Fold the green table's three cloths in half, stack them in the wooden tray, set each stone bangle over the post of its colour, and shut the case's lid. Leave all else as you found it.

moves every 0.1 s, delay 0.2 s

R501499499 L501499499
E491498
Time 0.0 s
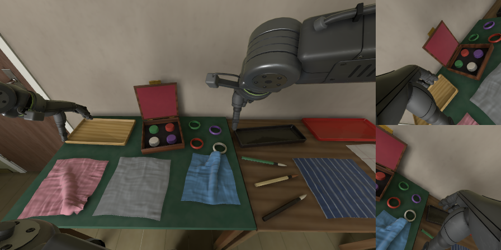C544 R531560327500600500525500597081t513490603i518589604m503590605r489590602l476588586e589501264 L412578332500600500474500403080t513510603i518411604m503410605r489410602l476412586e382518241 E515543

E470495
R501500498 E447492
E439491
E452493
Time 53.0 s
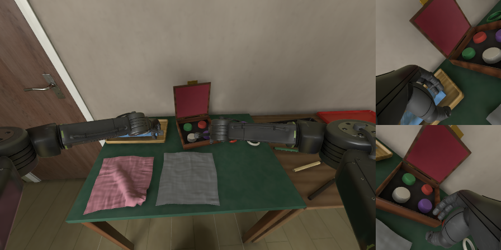C542 R526620367501599514510486599030t513518604i520561605m505561605r492534555l482533549e588559302 L461620373501599514490514401030t513482605i520440606m505439605r492467556l482467550e402560296 E500541

R500502495t500496500i500503500m500504500 L502502494t500503500i500497500m500497500
R500506489499499500500t500490500i500509500m500510500 L505506486499499500500t500508500i500491500m500491500
R500513479497498500500t500487500i500512500m500512500 L509512474498497500500t500512500i500487500m500488500
R500518470496496500500t500490500 L513518464496496500500
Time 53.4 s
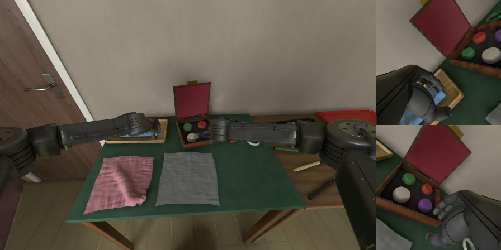C542 R526620366501599514509486599033t513516604i520563605m505562605r492534555l482533549e588559302 L461620372501599514490514401033t513484605i520438606m505438606r492467556l482467550e402560296 E500541

R499523463495496500500m500505500 L517523456495496500500
R499525460495495500500e509510493 L519526451495496500500e504513501
R498527458495495501500e509511493 L519527449495495501500
R498527458495495501500e508511493 L519527448495495501500
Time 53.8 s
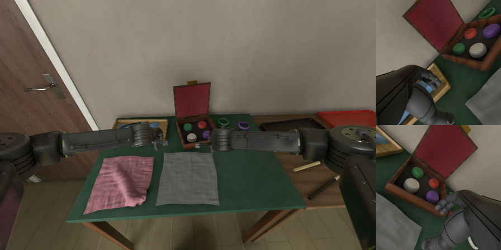C542 R526626357501600510506490599055t513505604i520573605m505573605r492534555l482533549e591561301 L466626361501600510494510401054t513494605i520427606m506427606r492467556l482467550e401563295 E500541

R499528460495496500500 L518528450495495500500
R499529463495496500500 L517528454495496500500
R499530471496497500500 L514529464496497500500
R499529479497497500500 L510529475497498500500
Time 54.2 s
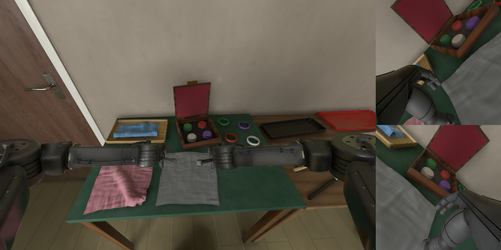C542 R525635344500600505501495600056t513505604i520573605m505574605r492534555l482533549e593565298 L472635345500600505500505400055t513494605i520426606m506427605r492467556l482467550e403568295 E500541

R500526488 L505527485
R500521494 L502522492
R500515497 L500515497
R500509498 L500509499
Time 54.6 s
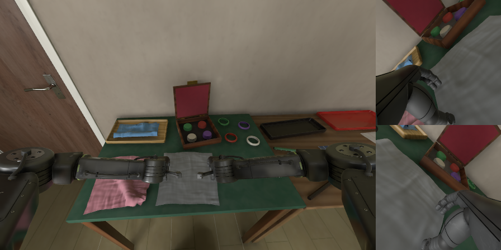C542 R525644338500600501498499600056t513505604i520573605m505574605r492534555l482533549e594571297 L475644337500600502502502400055t513494605i520426606m506427605r492467556l482467550e405574295 E500541

hold
L500502499
Lm500499500
R500501500
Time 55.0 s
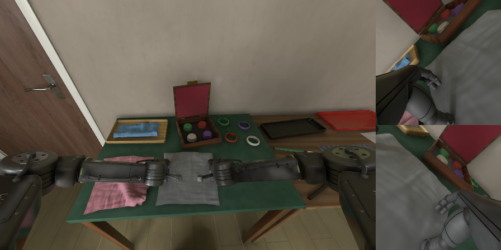C541 R525647337500600501498499600056t513505604i520573605m505574605r492534555l482533549e593573297 L475647337500600501502501400055t513495605i520426606m505427605r492467556l482467550e406577295 E500541

hold
Lt500501500m500499500
R500502501t500507500i500494500m500495500 L500502501t500494500i500505500m500506500
R500504503t500513500i500488500m500489500 L500504504t500488500i500510500m500511500
R500505506t500514500i500488500m500488500e496499503 L500505506i500511500m500512500
R500505508t500502500i500488500m500488500 L500505508t500499500i500511500m500503500
R500505509i500488500m500501500 L500505509i500513500m500498500
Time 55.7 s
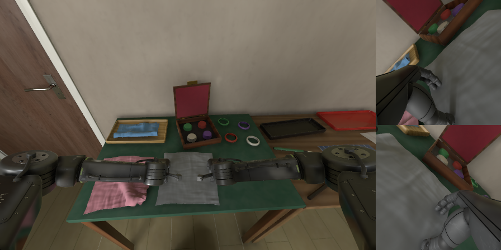C541 R525647338500600501498499600053t513505604i520569605m505572605r492534555l482533549e593573297 L475647338500600501502501400052t512494604i520431606m505428605r492467556l482467550e406577296 E500541

R500505510t501510500i499497499m500497499 L500505510t501493500i500506499m500503499
R500505509t502529496i498491497m500491497r500500498l501500499 L500505509t502473496i499509497m500511497r500500498l500500498
R500505509t504544488i498486494m500482494l501500498 L500505509t504457489i498514494m499520494
R501505511t505549485i498485494m500482493r500500497 L499505511t505451486i498515494m499519494r500500497e504497504
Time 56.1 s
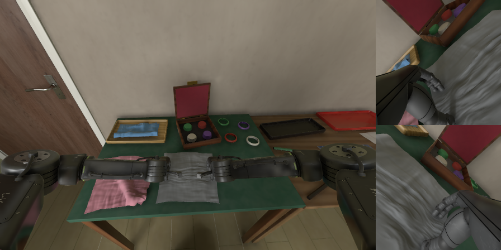C541 R525648341500600502498498600044t512503604i520556605m505565605r492534555l482533549e592573299 L475648341500600502502502400046t512496604i520443606m505432605r492467556l482467550e407577297 E500541

R501505513t505543483i499486495m499486495l500500498 L498505513t505456483i499514495m500515495l501500498e505498504
R500502509t503521490i499488497m499489497r500500498l500500498 L499501509t503479489i499512497m500512497r500500498
R500501505t503521490i498487497m499490498r500500498 L499501505t499514505i502489504m501493506r500500502l500500502
Rt503522489i497486496m500490497r500500498l500500498 Lt499504503i501493503m500494505
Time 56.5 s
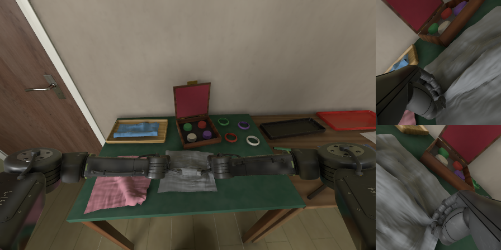C541 R525648344500600501497499600000t514535599i518546601m505548599r492534553l482533547e591573299 L475648343500600501502501400000t514465599i518454601m504453599r492467553l482467548e408576297 E500541

Rt504525487i497485494m500489496r500500498 L500502502t501487496i500501500m500502501r500499501l500499501
Rt504523488i498485494r500500498l500501498 Lt503473486i499511496m499512495r500500498l500500498
Rt503519492i496488496m499491497r500500498 Lt503471484i498512495m499513494
Rt501512497i497492498m500494499r500501498l500501498 Lt502478488i498511496m500510495r500500498l501500498
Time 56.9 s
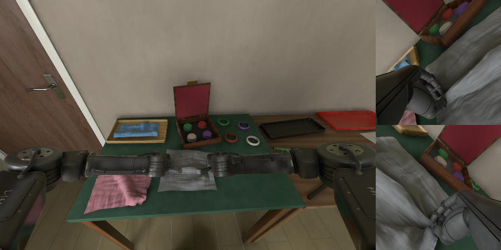C541 R525648345500600501497499600000t513534600i520543603m505545601r492534550l482533545e591572300 L475648345500600501502501400002t514467601i519452603m505452603r492467555l482467549e409576298 E500541

R501502501t502511497m500495499 L500501500t502483492i498509497m501506497r500500498l501499498
R502501500t502512496i500491497m501495498l500501499 L500499500t502486494i499508498m502504499r500500498
R502501500t502513496m500494498r500501499 L499499500t501487494i500508498r500500498l500500498
R501501500t502513496 L500498500t501488495r500500498l500500498
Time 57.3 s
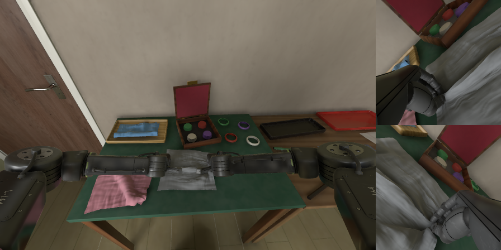C541 R524647345500600501497499600000t513533602i518543605m505544603r492534548l482535543e591572300 L475648345500600502502502400000t514462601i518452603m504456602r492466552l483467547e409576298 E500541

R501499500 L500497499r500500498
R500497499m500493497r499501499 L500495499t500488495i499507498r500499498
R500492499 L500490500l500499499
R500486499i496491497 L500485500
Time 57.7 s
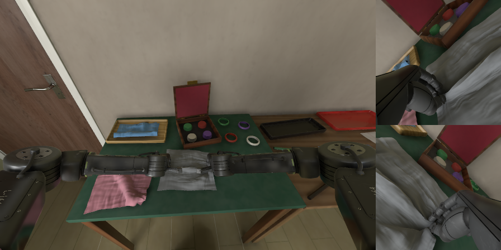C541 R525647345500600501498499600000t514533603i521542605m505544604r492535547l482535543e591572299 L475647345500600501502501400000t514463602i520453604m504456603r492467549l482467544e408575297 E500541

R500482499t501514495 L500482499t500489495r499499499
R501482499 L500482498m500504498l500499499
R500487499i497490496m499493497 Lt500489496
Rt501515494m498492496 L500493499r500499499
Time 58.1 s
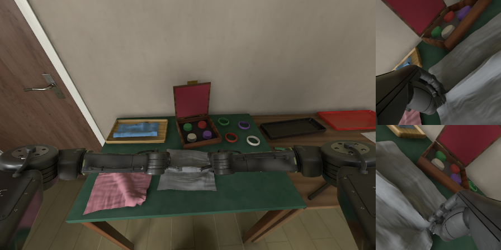C542 R525644344500600501498499600000t513533603i520542605m506543604r491536547l482535543e592570298 L475644344500600501502501400000t514463602i520453604m504456603r492466548l482466544e407573297 E500541

hold
R500499499t501516494i495491496m499492496 Lm500505498r500499499
Lt500489495
Ri496491496
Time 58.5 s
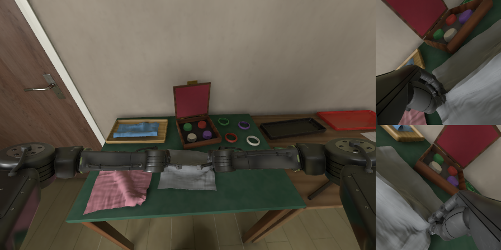C542 R525641345500600501498499600000t513533603i521540605m504542604r491536547l482535543e592569298 L475641344500600501502501400000t515462602i520452605m504456603r492465547l482465543e407572297 E500541

Li498508497
Ri499489495
hold
hold
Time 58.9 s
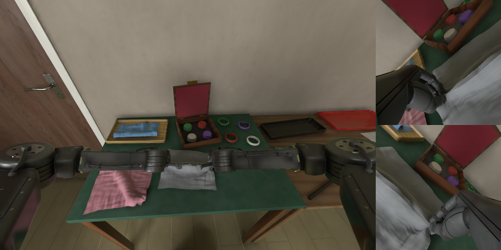C542 R525641344500600501498499600000t513533604i519541605m506542605r491536547l482535543e592569298 L475641344500600501502501400000t515462602i520452605m504456604r492464547l482465543e407572297 E500541

Rt501517493m498492496
R500498499i495491496e499495502 L500498499
R501494499501501500500 L500494499
R501486500502501500500 L499486500502501500500
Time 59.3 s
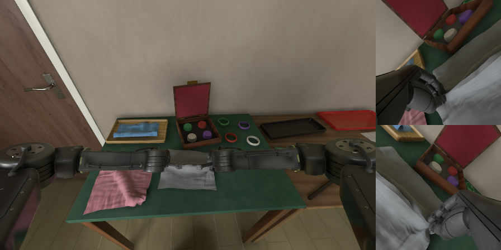C542 R525641344500600501498499600000t514533604i522540605m506542605r491536547l482535543e592569298 L475641344500600501502501400000t515462602i520452605m504456604r492464547l482465543e407572297 E500541

R501475502504501500500 L498475502505501500500
R500463506507501500500 L498463506508501500500e493482500
R499453510510501500500 L497454510510500500500
R499449515512501500500 L497449515511500500500
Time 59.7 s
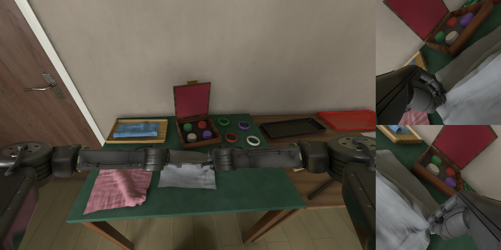C542 R525637345500600503499497600000t514533604i522540605m504541605r491536547l482535543e593566298 L475637344500600503501503400000t515462602i520452605m504456604r492464547l482465543e406571296 E500541

R499449519512501500500e502480501 L497449519512501500500
R498454525512501500500e496481504 L496454527512501500500
R497464533511502499500e491485507 L495464537511502500500
R495474542511503499500e485493510 L494474548511503500500
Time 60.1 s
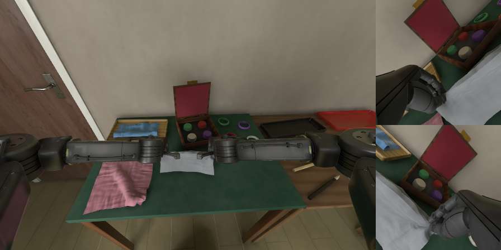C542 R524622350500599515500485599000t514533604i522540605m504541605r491536547l482535543e595561298 L474622349500599515501515401000t515462602i520452605m504456604r492464547l482465543e403564296 E500541

R495482550510504499500e479496513 L493482556510504500500
R494487553510504500500e475501514 L493487560510504500500
R494489555510504500500e473503514 L493489562510504500500
R494490554510504500500e471504514 L493489562511504499500
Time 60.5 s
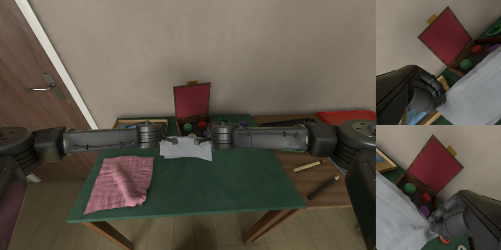C542 R523612363501597526502474597000t514533604i522540605m504541605r491536547l482535543e591557301 L472612364501597526498526403000t515462602i520452605m504456604r492464547l482465543e404560297 E500541

R494491553510504499500e470505513 L493490560510504499500
R495492547509504499500e470506512 L493491554509504499500
R496493537508503499500e474505510 L494493543508503500500
R498495525 L496495529
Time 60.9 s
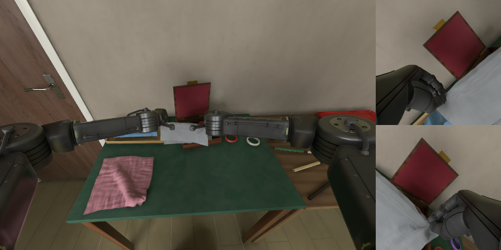C542 R521609380503593535506464593000t514533604i522540605m504541605r491536547l482535543e582557305 L470609384503593536494536407000t515462602i520452605m504456604r492464547l482465543e409560300 E500541

hold
hold
hold
hold
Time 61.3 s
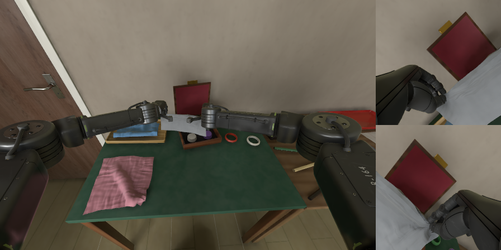C542 R520607390504591541509459591000t514533604i522540605m504541605r491536547l482535543e576558307 L469607395504591541491542409000t515462603i520452605m504456604r492464547l482465543e413560302 E500541

hold
hold
B501501500
B504508503
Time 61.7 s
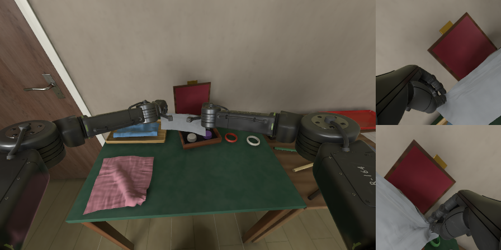C542 R520606391504591542509458590000t514533604i522540605m504541605r491536547l482535543e576558307 L469606396504591542491542410000t515462603i520452605m504456604r492464547l482465543e413561303 E500541

R500501499 L499501499 B509519508
R497501500500500500500 B516532513
B521542517
B525550520
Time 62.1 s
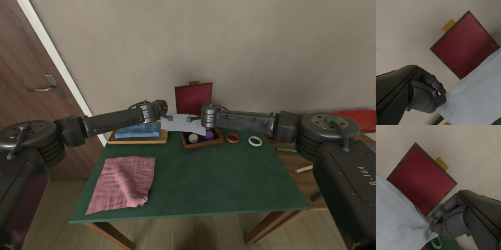C541 R519606391504591542509458590000t514533604i522540605m504541605r491536547l482535543e573558308 L468606396503591542491542410000t515462603i520452605m504456604r492464547l482465543e411561303 E500541

B527554521
B527555521
B525552521
B522545519
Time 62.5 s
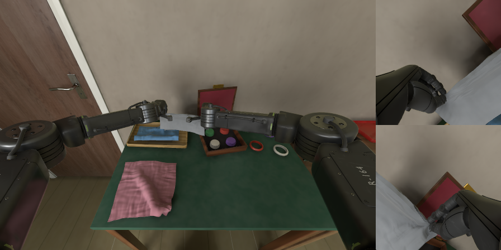C542 R519607391504591542509458590000t514533604i522540605m504541605r491536547l482535543e575558307 L469607396504591542491542410000t515462603i520452605m504456604r492464547l482465543e414561302 E500541

B518536515
B513525510
B506513505
hold
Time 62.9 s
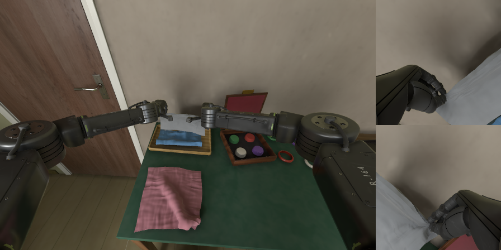C542 R520607391504591542509458590000t514533604i522540605m504541605r491536547l482535543e577558307 L469607396504591542491542410000t515462603i520452605m504456604r492464547l482465543e415560302 E500541

R505499497
hold
hold
hold
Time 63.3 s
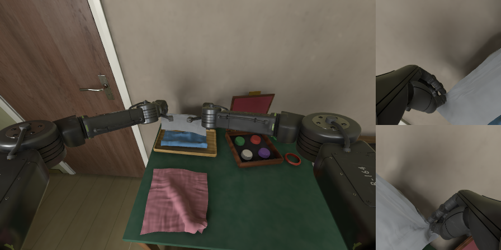C542 R520606391504591542509458590000t514533604i522540605m504541605r491536547l482535543e576558307 L469606396504591542491542410000t515462603i520452605m504456604r492464547l482465543e414561303 E500541

hold
hold
hold
R501499499 L501499498
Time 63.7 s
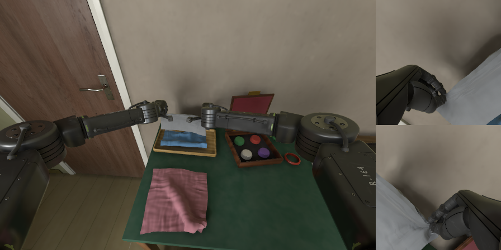C542 R519607391504591542509458590000t514533604i522540605m504541605r491536547l482535543e576558307 L469607396504591542491542410000t515462603i520452605m504456604r492464547l482465543e414561302 E500541

hold
hold
hold
L500499499
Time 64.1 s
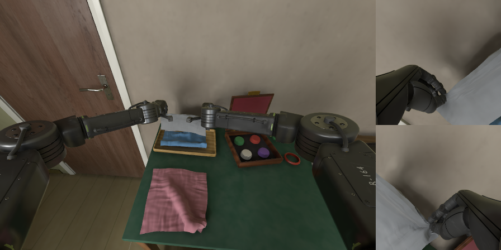C542 R519607391504591542509458590000t514533604i522540605m504541605r491536547l482535543e576558307 L469607396504591542491542410000t515462603i520452605m504456604r492464547l482465543e414561303 E500541

hold
hold
hold
hold
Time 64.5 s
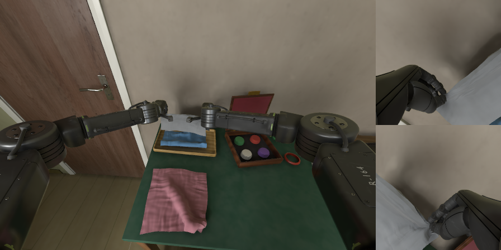C542 R519607391504591542509458590000t514533604i522540605m504541605r491536547l482535543e576558307 L469607396504591542491542410000t515462603i520452605m504456604r492464547l482465543e414561303 E500541

hold
hold
hold
hold
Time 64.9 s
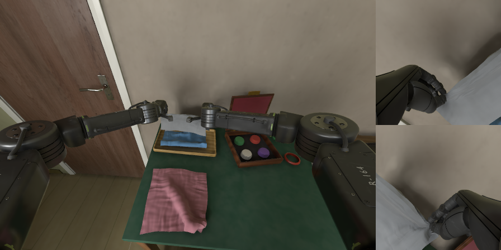C542 R519607391504591542509458590000t514533604i522540605m504541605r491536547l482535543e576558307 L469607396504591542491542410000t515462603i520452605m504456604r492464547l482465543e414561303 E500541

hold
R502499505 L501499505
R504499512 L503499513
R508500525 L507500526
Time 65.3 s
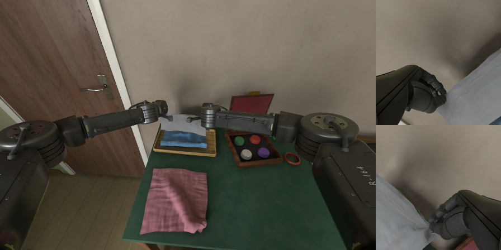C542 R519607391504591542509458590000t514533604i522540605m504541605r491536547l482535543e576558307 L469607396504591542491542410000t515462603i520452605m504456604r492464547l482465543e414561303 E500541

R510502534501501500500 L510502535501500500500
R511509534502501500500 L510509534502501500500
R509517526503500500500 L508516527503500500500
R505526512505500500500e486518501 L504525512505500499500
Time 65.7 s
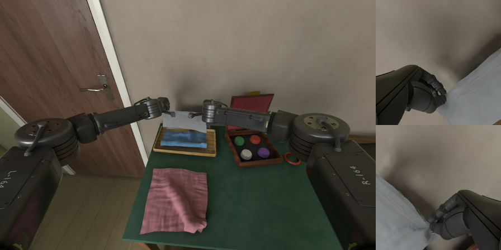C542 R521607399504591542509458590000t514533604i522540605m504541605r491536547l482535543e573559308 L471607405504591542491542410000t515462603i520452605m504456604r492464547l482465543e420561305 E500541

R502531498506500499500 L501530499506500499500
R499532486507500499500 L499532486507500499500
R498530479508500499500 L497530479508500499500e486529489
R498526474508500499500 L497527473508500499500e481528487
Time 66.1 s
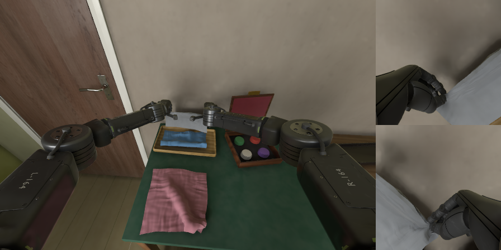C542 R523615404505589546509454588000t514533604i522540605m504541605r491536547l482535543e568564309 L473615409505589546491546412000t515462603i520452605m504456604r492464547l482465543e428567307 E500541

R498524471508500499500 L497524471509500499500e480527485
R498524469508500499500 L497523469509500499500
R497523469508500499500 L496522469509500499500
R497523469509500499500 L496522469508500499500
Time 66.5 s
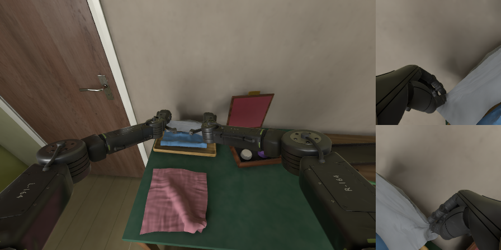C542 R522624396506584554509446584000t514533604i522540605m504541605r491536547l482535543e571571307 L472624401505584554491554416000t515462603i520452605m504456604r492464547l482465543e422576303 E500541

R497523469509500499500e504519492 L496523469508500499500
R497523468509500499500e501520493 L497523469508500499500
R497522469508500499500e500519493 L496523469509500499500
R497522470508500500500e500520492 L497521470509500499500
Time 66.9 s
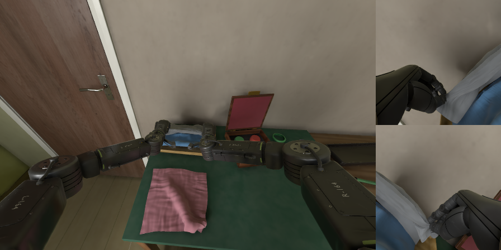C542 R521631387506579562508438578000t514533604i522540605m504541605r491536547l482535543e574577304 L471631392506579561492561422000t515462603i520452605m504456604r492464547l482465543e416585297 E500541

R498521472507500500500e499519492 L497520471508500499500
R498517477506500500500e497516494 L498517476506500499500
R499512482505500499500 L498513482504500500500
R499507489 L498507490503500500500
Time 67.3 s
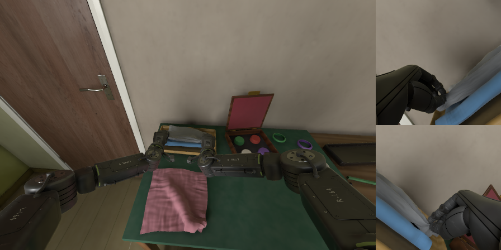C542 R520638378507573568508432573000t514533604i522540605m504541605r491536547l482535543e574583302 L470638383507573568493568428000t515463603i520452605m504456604r492464547l482465543e413592291 E500541

L499503495
hold
hold
hold
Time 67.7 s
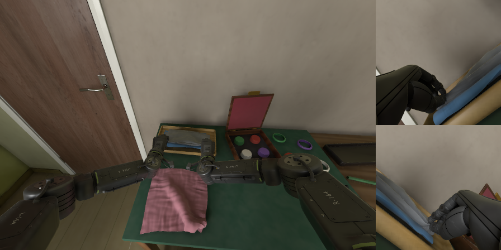C542 R520641375507571570507429570000t514533604i522540605m504541605r491536547l482535543e574586301 L470641380507571570493571430000t515463603i520452605m504456604r492464547l482465543e412595288 E500541

R501499499 L500498499
R501498499t501511496i496495498m500497498r500500501l500500501 Lt499494497i499504498m500501499r500500501l500501501
Rt500498499i498507501m501508500r500499503l501498504 Lt499507501i500496500m501493501r500501503l501502502
Rt499487501i498518501m501517501r500498507l500499504 Lt498517502i500489501m501485502r500502507l501502506
Rt499484501i500519501m501519501r500499505l501498505 Lt498520502i500487501m501484502r500501505l500501506
Rt499486501i500517499 L501498499m500489501
